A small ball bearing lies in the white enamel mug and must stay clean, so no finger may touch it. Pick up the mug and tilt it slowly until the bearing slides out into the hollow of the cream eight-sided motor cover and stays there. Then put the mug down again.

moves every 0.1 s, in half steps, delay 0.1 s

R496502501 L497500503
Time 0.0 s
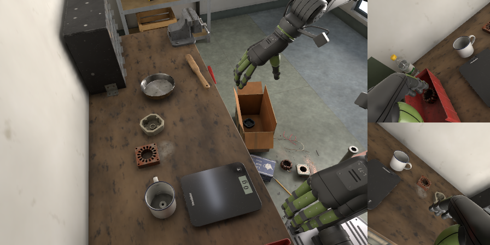C549 R549625397500600500403500477096t515488623i521606624m504606625r487607622l472604602e633581447 L556621300500600500597500524096t515512623i521394624m504394625r487393622l472396602e595577232

R488504492496500499500
R479510488489500498500 L496500501
R461516484482500500500 L497502507
R447524475473502500500
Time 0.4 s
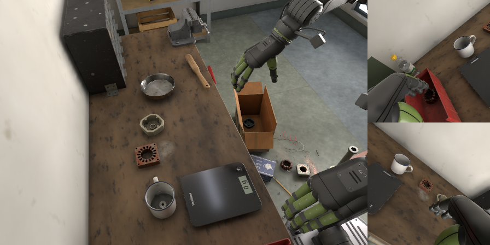C549 R545626394501600495403499477096t515488623i521606624m504606625r487607622l472604602e631583446 L556621300500600500597500524096t515512623i521394624m504394625r487393622l472396602e595577231

R432530464469502499500
R422532456467502497500
R416534454465502498500
R413536452465502498500
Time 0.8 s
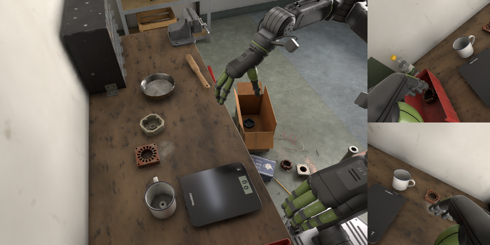C549 R531632385502596472402495478096t515488623i521606624m504606625r487607622l472604602e618596446 L556621300500600500597500524096t515512623i521394624m504394625r487393622l472396602e595577232

R414536454467502497500
R412536457469504497500
R413538459469504497500
R413538459469504497500
